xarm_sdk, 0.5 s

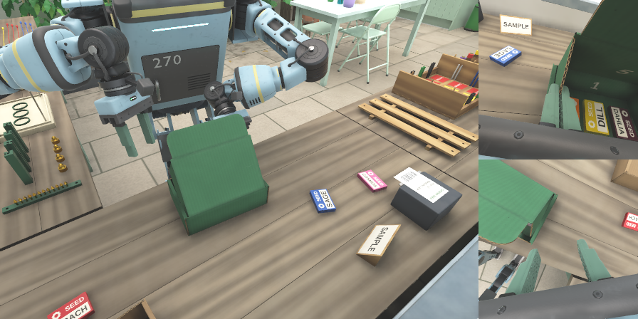R 498 -199 248, 26 6 -96, 71 -69 14, 53. L 467 73 121, 91 7 -40, 7 -100 1, 2. Base. Camera 1037 -188 634, -69 29 -66, 39 92 0
right.set_servo_cartesian([498.5, -199.3, 248.1, 171.5, -12.7, 47.6])
right.set_gripper_position(407)
left.set_servo_cartesian([466.8, 72.6, 121.4, 178.8, -66.5, 5.4])
left.set_gripper_position(14)
base.move(0.0, 0.0, 0.0)

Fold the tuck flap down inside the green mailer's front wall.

right.set_servo_cartesian([525.8, -105.5, 272.2, 170.8, -2.5, 84.1])
right.set_gripper_position(508)
left.set_servo_cartesian([467.2, 72.8, 121.1, 178.2, -66.5, 6.0])
left.set_gripper_position(2)
